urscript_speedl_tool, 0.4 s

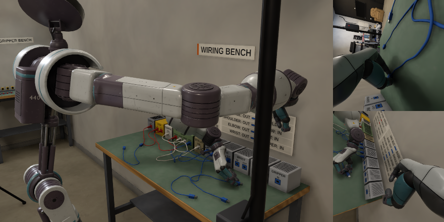R 488 435 1234, 20 98 -1, 4 0 100, 14, tips 24 34 133, 26 83 136, 9 55 93. L 316 720 1320, 66 71 -24, 32 2 95, 3, tips 21 -41 153, 24 -74 155, 8 -54 93. Base. Camera 739, 0 27 96, 100 2 0

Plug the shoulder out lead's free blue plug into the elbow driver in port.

speedl(in_tool([0.000, 0.000, 0.000, 0.00, 0.00, 0.00]), a=5) # right
rq_move(225) # right
set_thumb([0.000, 0.000, 0.000]) # right
set_index([0.000, 0.000, 0.000]) # right
set_middle([0.000, 0.000, 0.000]) # right
speedl(in_tool([-0.004, 0.000, -0.005, 0.00, 0.00, 0.00]), a=5) # left
rq_move(255) # left
set_thumb([0.002, -0.016, -0.007]) # left
set_index([0.001, 0.012, -0.006]) # left
set_middle([0.000, 0.002, -0.008]) # left
set_base([0.000, 0.000, 0.000])
